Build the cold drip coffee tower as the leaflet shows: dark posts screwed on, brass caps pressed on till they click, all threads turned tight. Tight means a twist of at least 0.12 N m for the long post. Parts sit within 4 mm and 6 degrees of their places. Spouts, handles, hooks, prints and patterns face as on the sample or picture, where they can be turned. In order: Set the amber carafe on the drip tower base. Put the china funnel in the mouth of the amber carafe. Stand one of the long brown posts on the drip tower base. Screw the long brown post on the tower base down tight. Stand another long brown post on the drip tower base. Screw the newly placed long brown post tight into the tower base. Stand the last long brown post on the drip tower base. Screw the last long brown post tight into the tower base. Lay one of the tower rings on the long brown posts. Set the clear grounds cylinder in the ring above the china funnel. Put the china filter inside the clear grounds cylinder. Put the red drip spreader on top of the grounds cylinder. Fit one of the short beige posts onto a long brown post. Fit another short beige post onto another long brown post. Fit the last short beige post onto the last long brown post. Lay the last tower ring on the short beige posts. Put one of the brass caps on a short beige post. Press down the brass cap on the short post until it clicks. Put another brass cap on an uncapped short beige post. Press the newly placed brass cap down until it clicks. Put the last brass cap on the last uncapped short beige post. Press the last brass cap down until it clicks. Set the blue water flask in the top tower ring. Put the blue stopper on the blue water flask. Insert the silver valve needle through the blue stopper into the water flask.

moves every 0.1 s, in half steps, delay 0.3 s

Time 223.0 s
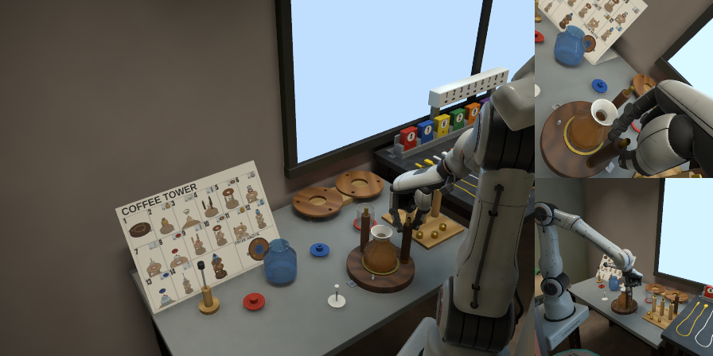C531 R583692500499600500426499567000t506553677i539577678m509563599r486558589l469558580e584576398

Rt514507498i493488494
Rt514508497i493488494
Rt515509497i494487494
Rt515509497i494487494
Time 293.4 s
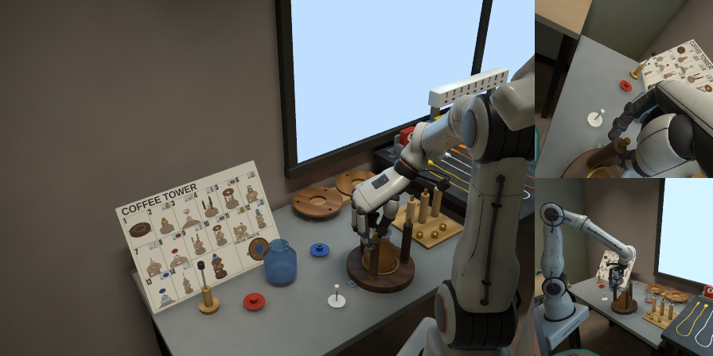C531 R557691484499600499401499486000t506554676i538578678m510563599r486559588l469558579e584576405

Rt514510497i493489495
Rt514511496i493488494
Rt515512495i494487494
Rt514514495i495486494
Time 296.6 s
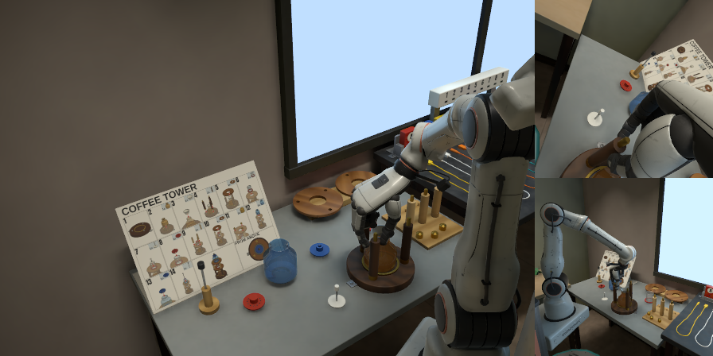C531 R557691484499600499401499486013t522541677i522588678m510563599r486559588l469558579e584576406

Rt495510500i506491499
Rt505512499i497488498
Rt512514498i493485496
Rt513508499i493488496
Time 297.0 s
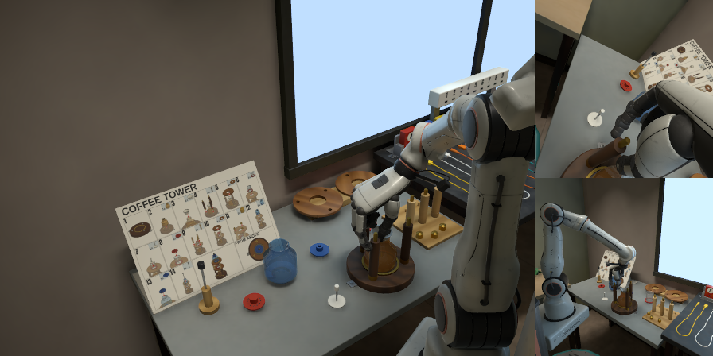C531 R557691484499600499401499486006t504546677i538583678m510563599r486559588l469558579e584576405

Ri494489496
Rt513508498i494489495
Rt513509498i493489495
Rt514510496i493488494
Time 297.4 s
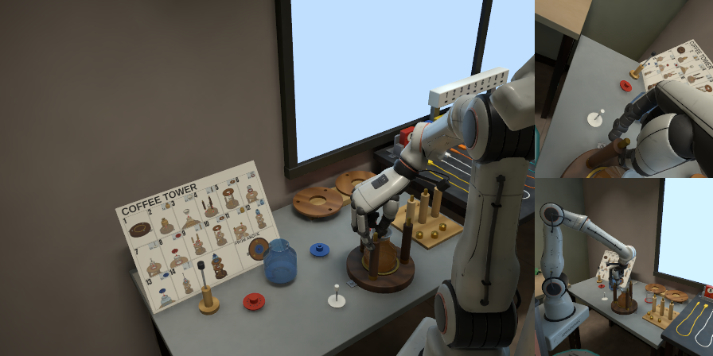C531 R557691484499600499401499486000t507553676i538578678m510563599r486559588l469558579e584576405

Rt514512496i493488494
Rt514513495i494487494
Rt513515495i495486495
Rt512516495
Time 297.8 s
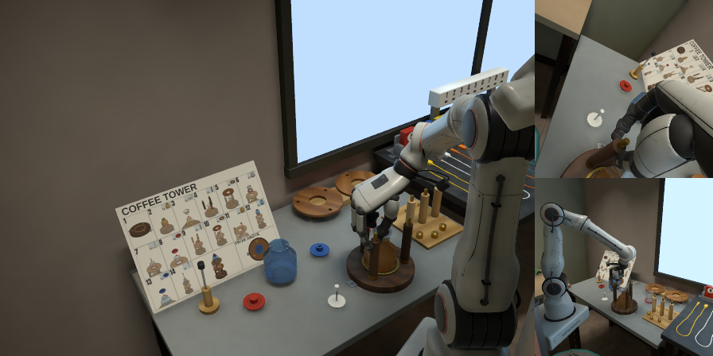C531 R557691484499600499401499486003t511548677i532581678m510563599r486559588l469558579e584576406

Rt505500499i498502500
Rt503497499i499504500
Rt502496500i499506500
Rt498497500i501504500
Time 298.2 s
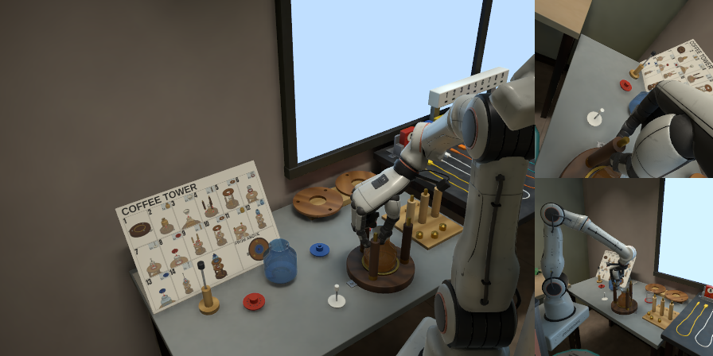C531 R557691485499600499401499486007t520545677i523583678m510563599r486559588l469558579e584576406

Rt490500500i508501500
Rt484505500i515496500
Rt484509500i516492500
Rt491510500i509491500
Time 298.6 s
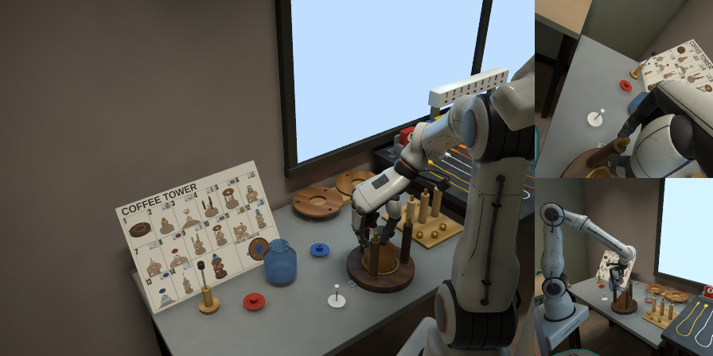C531 R557691484499600499401499486014t522541676i522588678m510563599r486559588l469558579e584576406

Rt501511499i500489498
Rt509513498i493486496
Rt512514498i492485495
Rt513507500i494489496
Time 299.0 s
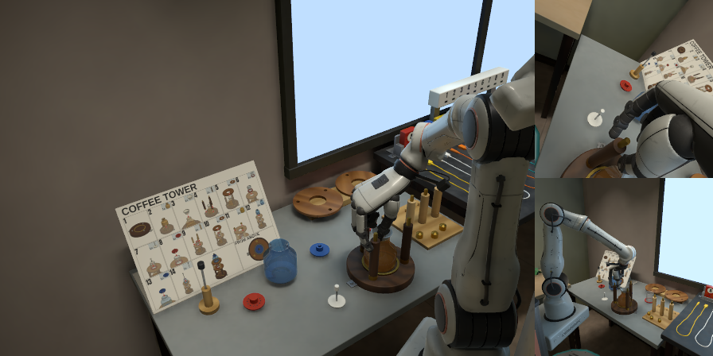C531 R557691484499600499401499486003t503548677i540581678m510563599r486559588l469558579e584576405

Rt513507499i494489495
Rt514507498i494489495
Rt514509497i493488494
Rt514510496i493488494
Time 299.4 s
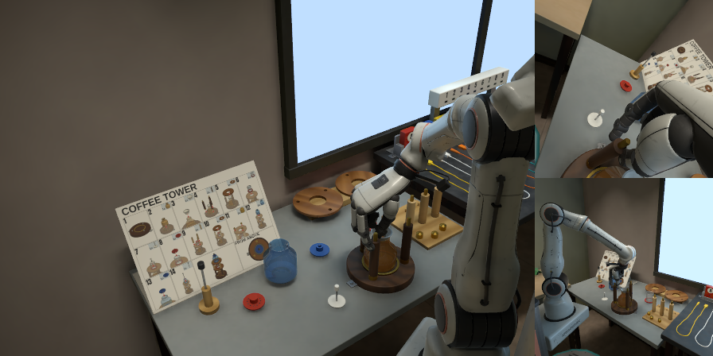C531 R557691484499600499401499486000t506553676i537578678m510563599r486559588l469558579e584576405

Rt514512496i493487494
Rt514514495i495486494
Rt513516495i497485495
Ri499485495
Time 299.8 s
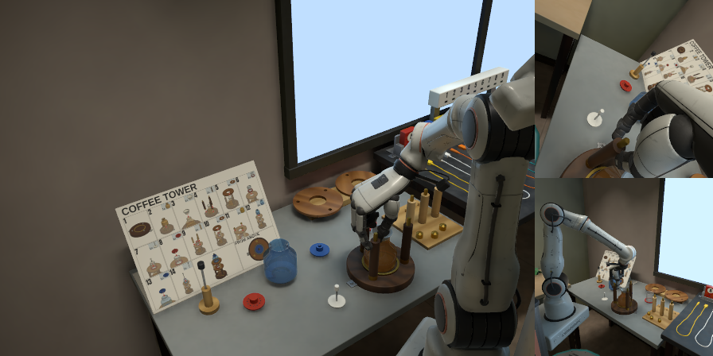C531 R557691484499600499401499486003t512548676i531582678m510563599r486559588l469558579e584576406

Rt504498500i498503501
Rt502495499i499506500
Rt501495500i500506500
Rt494498500i505503500
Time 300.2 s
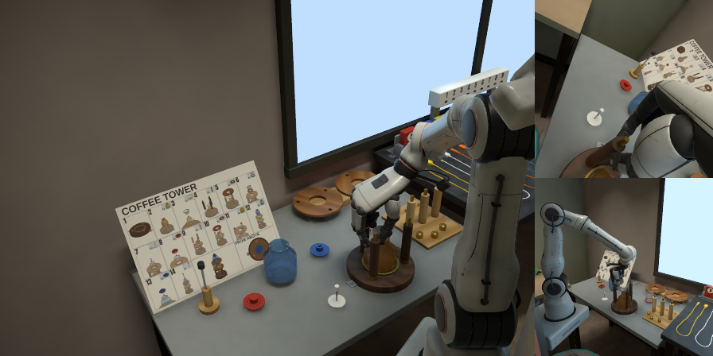C531 R557691485499600499401499486007t520545677i522583678m510563599r486559588l469558579e584576406

Rt486503500i512498500
R500500500t483508500i516493500
Rt487510500i512491500
Rt497510500i504490499
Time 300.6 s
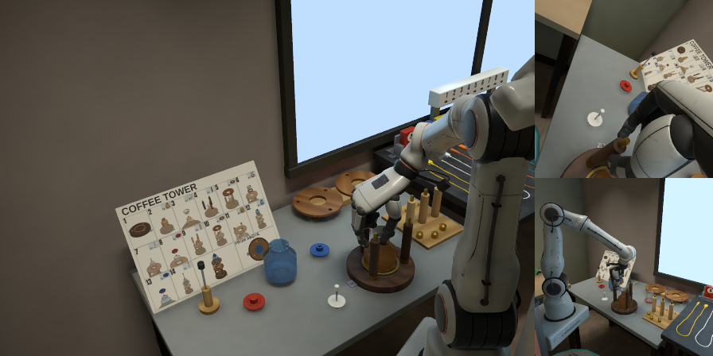C531 R557691484499600499401499486015t520540676i524589678m510563599r486559588l469558579e584576405

Rt507513499i496488497
Rt512514498i492485495
Rt513508499i493488496
Ri494489496
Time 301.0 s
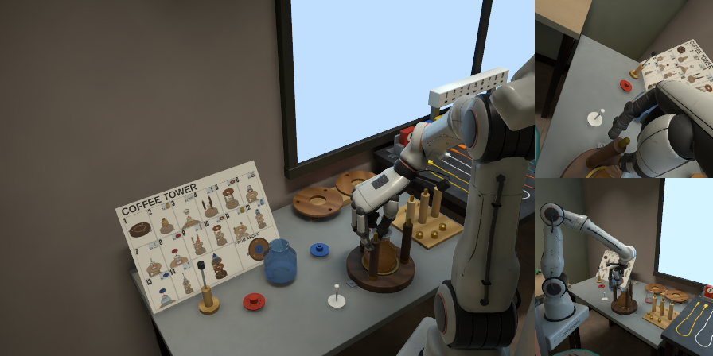C531 R557691484499600499401499486000t503550677i540580678m510563599r486559588l469558579e584576406

Rt513508498i494489495
Rt513508497i494489494
Rt513510496i493488494
Rt514511496i493487494
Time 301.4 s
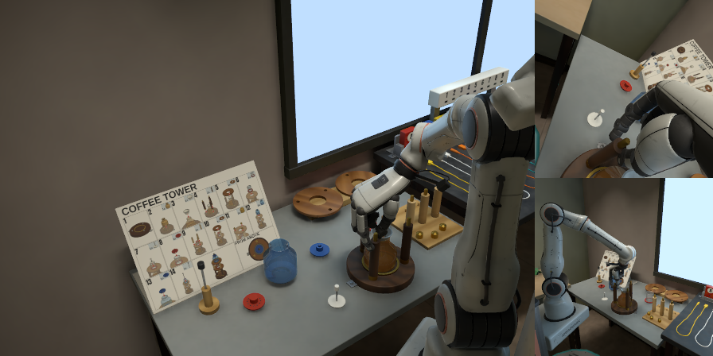C531 R557691484499600499401499486000t508553677i536579678m510563599r486559588l469558579e584576406

Rt514513496i494486495
Rt514514495i496486495
Rt512516495
Rt505499500i498502500
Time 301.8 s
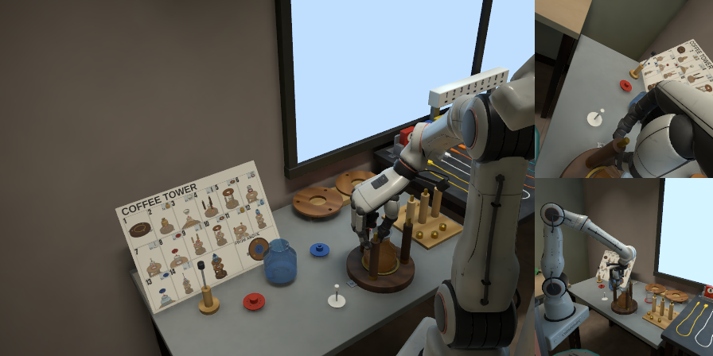C531 R557691485499600499401499486004t513548676i529582678m510563599r486559588l469558579e584576406

Rt503496500i499505500
Rt503495500i499506500
Rt498497500i503504500
Rt490501499i510500500
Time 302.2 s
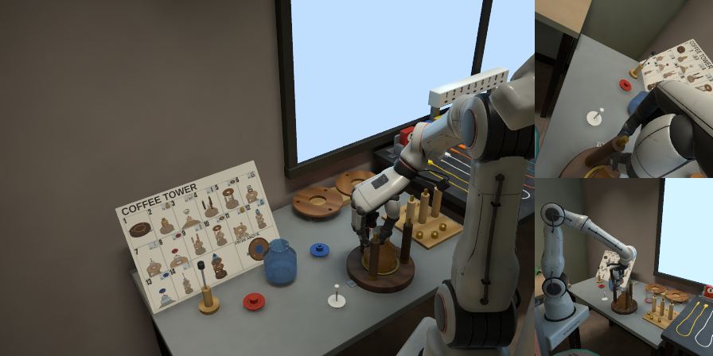C531 R557691485499600499401499486007t520545677i522584678m510563599r486559588l469558579e584576406

Rt483506500i515495500
Rt484509500i514491500
Rt492510500i507491500
Rt503512499i498489498
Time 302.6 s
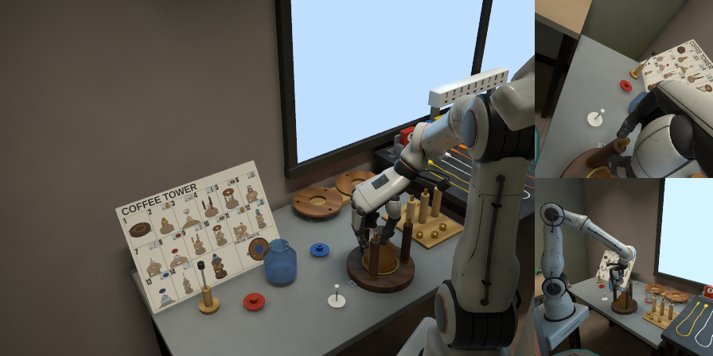C531 R557691484499600499401499486014t518541677i527589678m510563599r486559588l469558579e584576406

Rt511514498i493486496
Rt512513498i492485495
Rt513507499i494489496
Rt513507499i494489495
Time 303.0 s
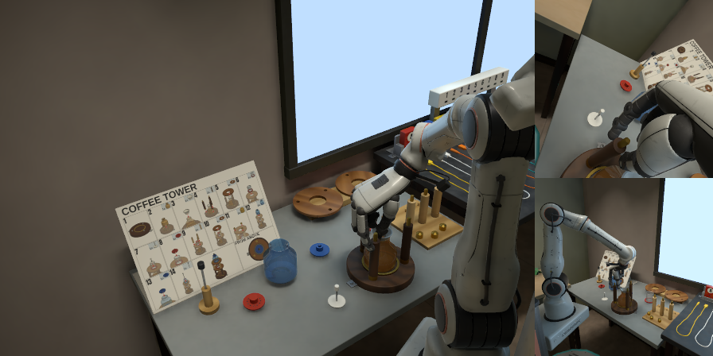C531 R557691484499600499401499486000t504552676i539579678m510563599r486559588l469558579e584576406

Rt514508498i494489495
Rt513509497i493488494
Rt513510496i493487494
Rt514512495i494487494
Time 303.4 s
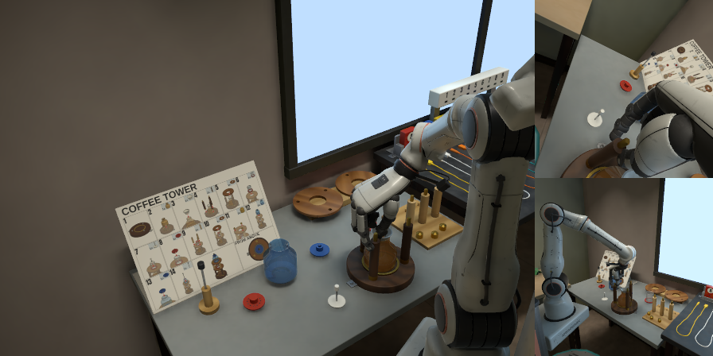C531 R557691484499600499401499486000t508552677i536580679m510563599r486559588l469558579e584576406

Rt513514495i495486494
Rt512516495i498486495
hold
Rt504497500i499504501
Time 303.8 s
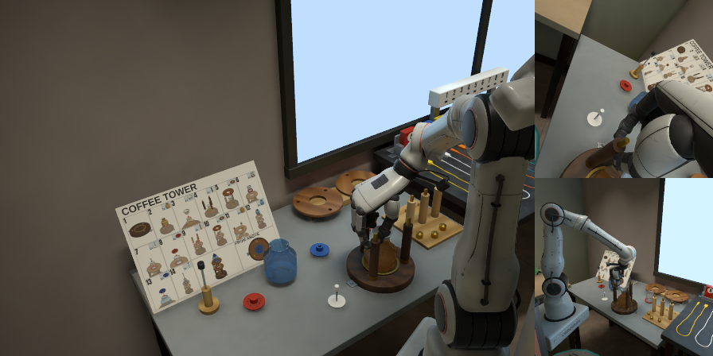C531 R557691485499600499401499486005t515547677i527583678m510563599r486559588l469558579e584576406

R500498494t503495500i499506500
Rt501495500i500506500
Rt493499500i507502500
Rt485504500i513497500
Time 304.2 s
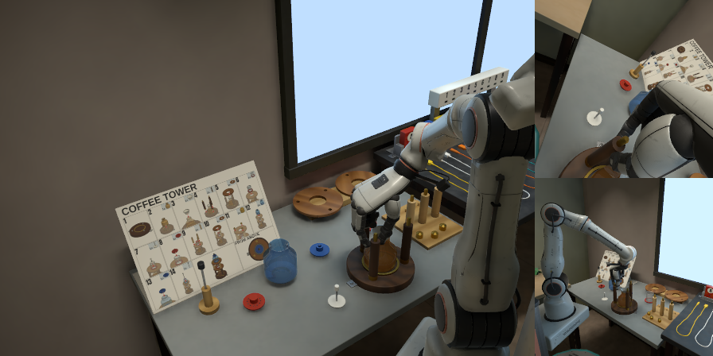C531 R557691485499600499401499486008t520545677i523584678m510563599r486559588l469558579e584576406

Rt483509500i515492500
Rt489510500i510491500
Rt499511499i502490498
Rt508513498i495487496
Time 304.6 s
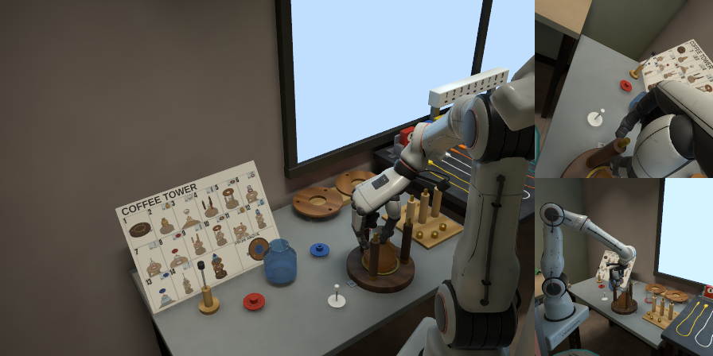C531 R557691484499600499401499486013t514541677i530588678m510563599r486559588l469558579e584576406

Rt512514498i492485495
Rt513507499i493488496
Ri494489496
Rt513507498i494489495
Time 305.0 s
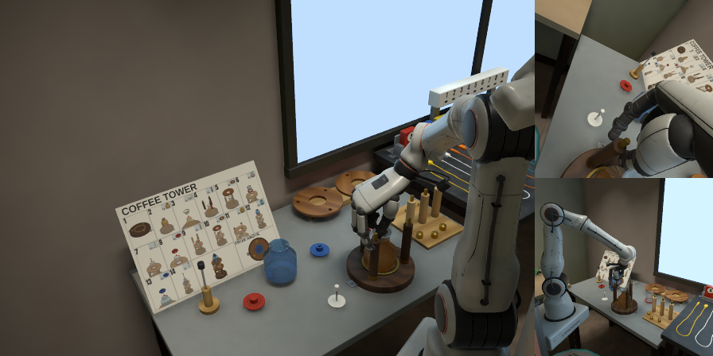C531 R557691484499600499401499486000t505554676i539578677m510563599r486559588l469558579e584576406

Rt513509497i493488495
Rt514511496i493488494
Rt514512496i494487494
Rt514514495i495486494
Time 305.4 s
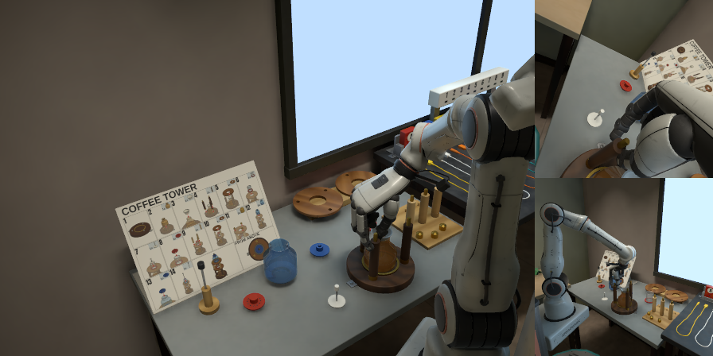C531 R557691484499600499401499486000t509551677i535580678m510563599r486559588l469558579e584576406

Rt512516495i496486495
Rt511517495
Rt504499499i499503500
Rt502496499i499505500
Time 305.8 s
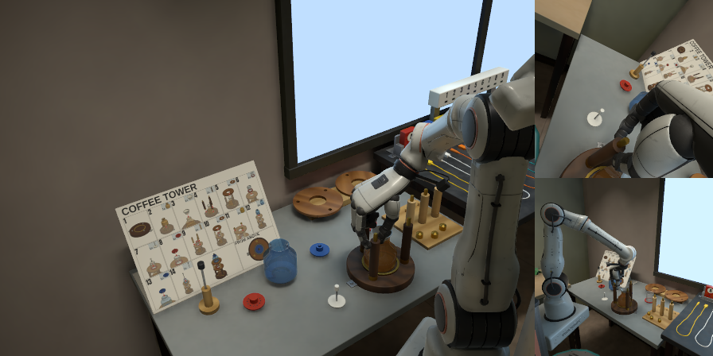C531 R557691485499600499401499486006t516546677i526583678m510563599r486559588l469558579e584576406

Rt501496500i499506500
Rt496498500i504503500
Rt488502500i511499500
Rt483507500i515494500
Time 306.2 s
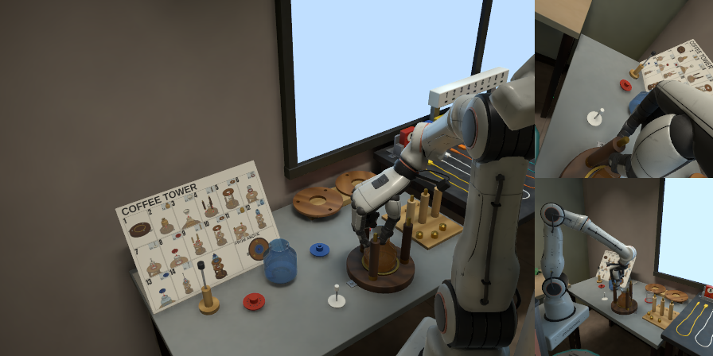C531 R557691485499600499401499486011t521543676i522586678m510563599r486559588l469558579e584576406

Rt485509500i513492500
Rt495510500i506491500
Rt506512499i498488498
Rt512514498i493485495
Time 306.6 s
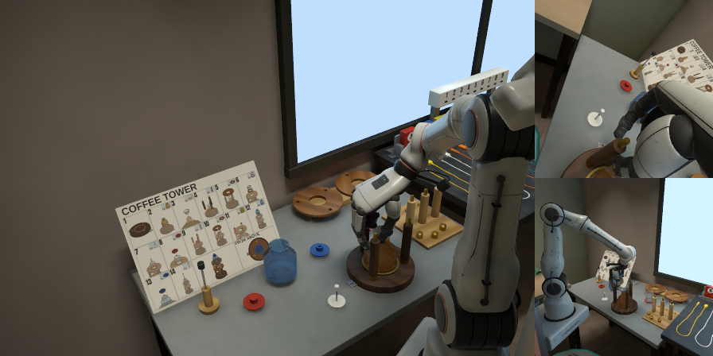C531 R557691484499600499401499486010t509543676i533586678m510563599r486559588l469558579e584576406

Rt513508500i493488496
Rt512507499
Rt513507498i493489495
Rt513508497i493489494
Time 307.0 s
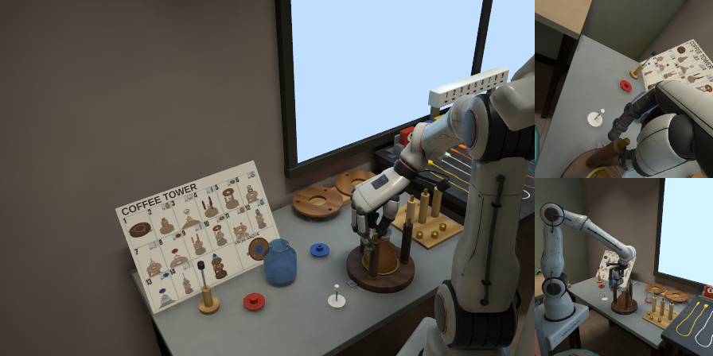C531 R557691484499600499401499486000t506554676i539578678m510563599r486559588l469558579e584576406

Rt514509497i493488494
Rt514512496i494487494
Rt513513495i494486494
Rt513515495i495486494
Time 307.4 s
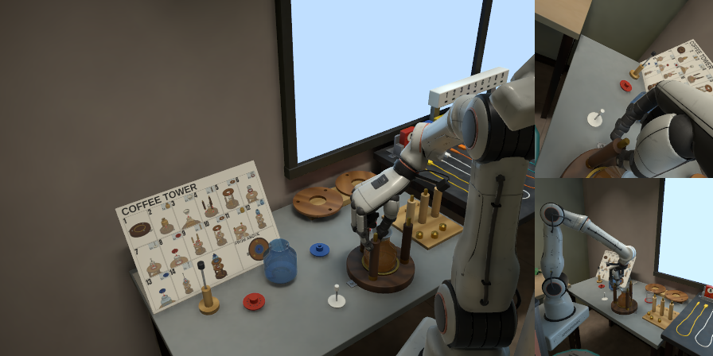C531 R557691484499600499401499486001t510550677i534581678m510563599r486559588l469558579e584576406

Ri497485495
Rt505499500i498502500
Rt503497500i499504501
Rt502495499i499506500
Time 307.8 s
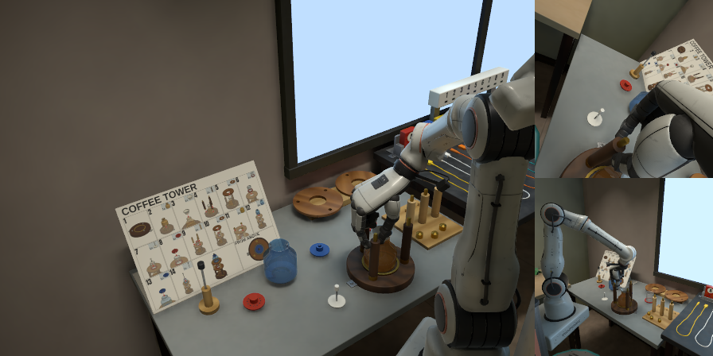C531 R557691485499600499401499486007t518545677i524583678m510563599r486559588l469558579e584576406

Rt499497500i502504500
Rt491500500i509501500
Rt484505500i514496500
R500500500t483509500i515492500
